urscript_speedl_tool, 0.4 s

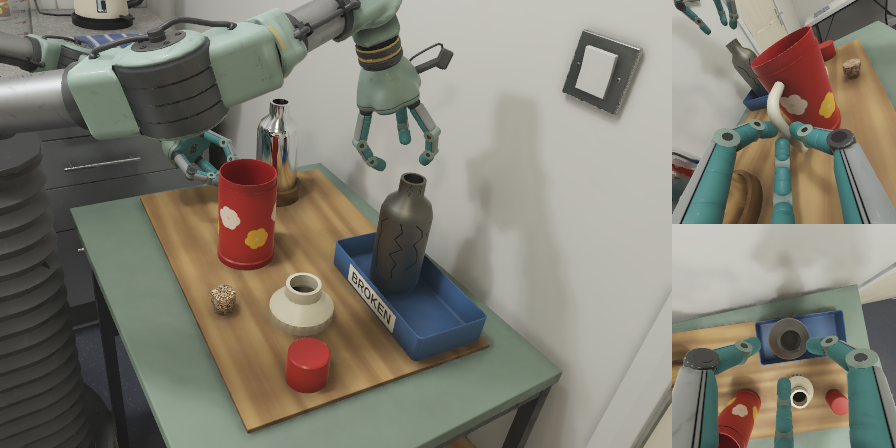R 140 362 779, 36 92 13, -14 19 -97, 59, tips 0 -38 147, 32 19 146, -33 19 147. L -143 514 918, 77 27 -57, -60 0 -80, 12, tips 0 15 146, 15 -8 145, -8 -7 145. Base. Camera 622, 6 54 84, 99 -11 0

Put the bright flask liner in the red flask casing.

speedl(in_tool([-0.164, -0.158, -0.031, 0.11, -0.06, -0.29]), a=5) # right
rq_move(148) # right
set_thumb([0.000, 0.000, 0.000]) # right
set_index([0.000, 0.000, 0.000]) # right
set_middle([0.000, 0.000, 0.000]) # right
speedl(in_tool([0.000, 0.000, 0.000, 0.00, 0.00, 0.00]), a=5) # left
rq_move(255) # left
set_thumb([0.000, 0.000, 0.000]) # left
set_index([0.000, 0.000, 0.000]) # left
set_middle([0.000, 0.000, 0.000]) # left
set_base([0.000, 0.000, 0.000])
